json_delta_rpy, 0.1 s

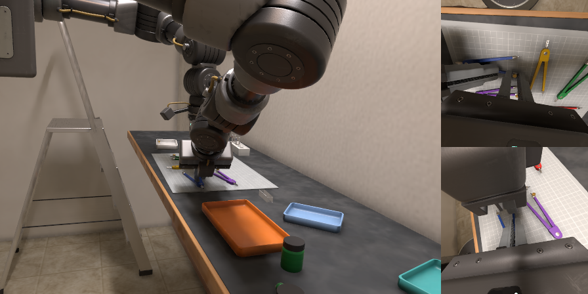R 473 -78 18, 26 70 -67, 94 -34 0, 5. L 490 -34 23, 0 0 -100, 36 93 0, 14. Base. Camera 105 -786 257, 50 84 -21, 87 -50 6

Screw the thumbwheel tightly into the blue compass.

{"right": {"grip": 0.00}, "left": {"grip": 0.00}}
